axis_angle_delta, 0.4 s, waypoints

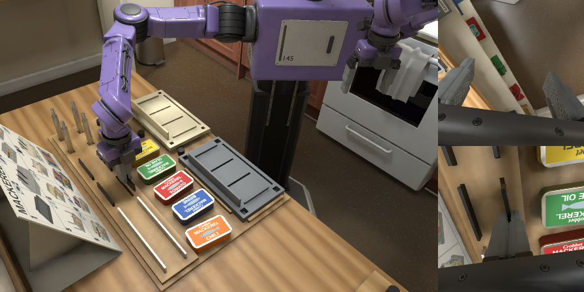R 472 -532 58, 1 0 -100, -64 77 -1, 4. L 346 96 258, 0 0 -100, 0 100 0, 94. Base. Camera 1132 -341 757, -74 6 -67, 4 100 4

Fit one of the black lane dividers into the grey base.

right position: -0.4 8.9 6.8; rotation: 0.01 0.00 1.00 25.6; gripper: 0.0
left position: 0.0 0.0 0.0
base: 0.0 0.0 0.0
